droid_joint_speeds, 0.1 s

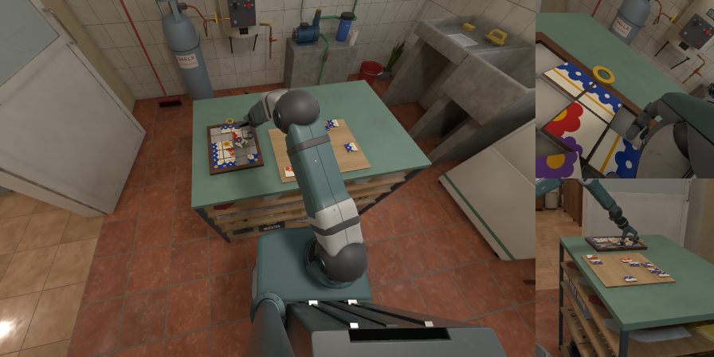R joints -21 52 83 7 12, 693 267 24, -2 12 -99, 98 20 0, 30, tips 15 16 111, 16 78 113, 7 45 63. Torso joints 608. Base. Camera 7 172 723, 50 -1 -87, -2 -100 0

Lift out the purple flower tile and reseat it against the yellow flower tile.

[-0.06, -0.13, 0.16, -0.08, -0.44, 0.65, -0.004, -0.018, -0.001, 0.000, 0.012, -0.002, 0.000, -0.010, 0.027, 0.000, 0.000, 0.000, 0.00]
